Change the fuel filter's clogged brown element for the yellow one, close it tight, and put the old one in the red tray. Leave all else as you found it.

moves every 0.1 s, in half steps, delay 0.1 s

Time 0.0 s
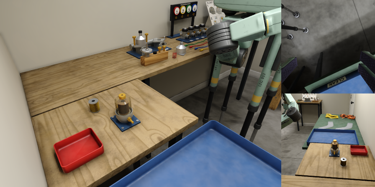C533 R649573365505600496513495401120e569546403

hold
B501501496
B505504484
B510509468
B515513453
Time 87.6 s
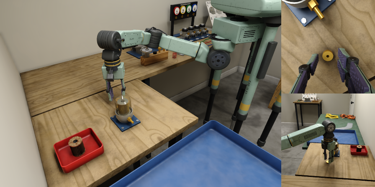C533 R469607412500600500400500505042e513565488

R500518500
hold
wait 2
R500498500500500500473
hold
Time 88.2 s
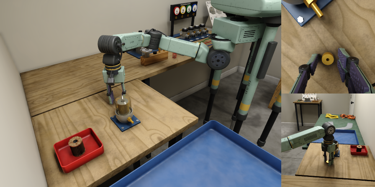C533 R469610412500600500400500505042e513567489

hold
hold
hold
hold
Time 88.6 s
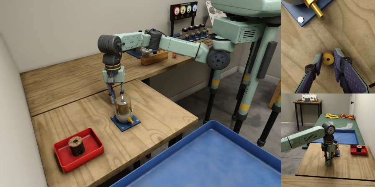C533 R469610412500600500400500505024e513567489

hold
hold
hold
hold
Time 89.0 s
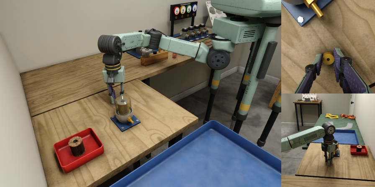C533 R469610412500600500400500505024e513567489

hold
hold
R500486500500492500500
R500472500500484500500
R502456496500474500500e506468492
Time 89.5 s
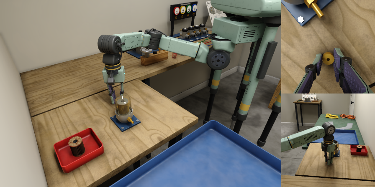C533 R469609412500600500400500503024e513567488

R502448494500468500500e509456488
R503444488500464500500e509456482
R505446484500464500500e503472476
R509446476500462500500
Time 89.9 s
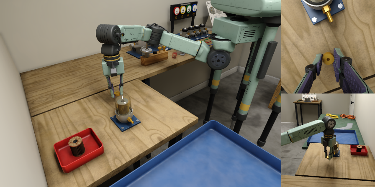C533 R469599411500600500402500481024e514559486

R511450471500462500500
R511454467500462500500
R510454465500462500500
R512456461500462500500
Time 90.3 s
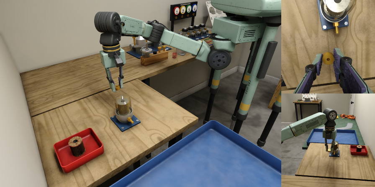C533 R471588405500600500411500454024e514555479

R514460459500464500500
R514464455500462500500
R514470453500462500500
R516476451500464502500
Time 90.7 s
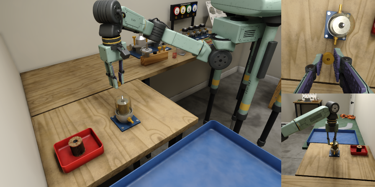C533 R474579396501600500427500432024e515551469

R518482449500464502500
R518494447500464500500
R516504449500466500500
R510510461500472500500
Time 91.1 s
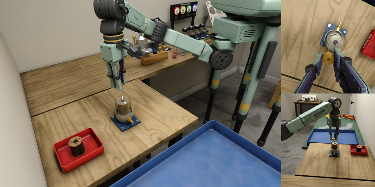C533 R477576385500600500448500414024e515550459

R507510478500482500500
R504508490498490500500
hold
R500500500500500500500
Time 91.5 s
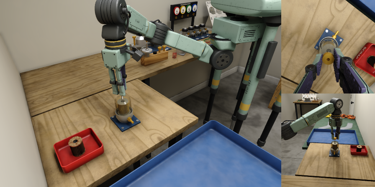C533 R479578380500600500462500408024e515551455

hold
hold
R500504500
R500508500
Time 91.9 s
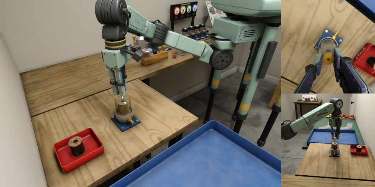C533 R479578380500600500462500408024e515551454

R500512500
R500512500
R500512500
R500510500
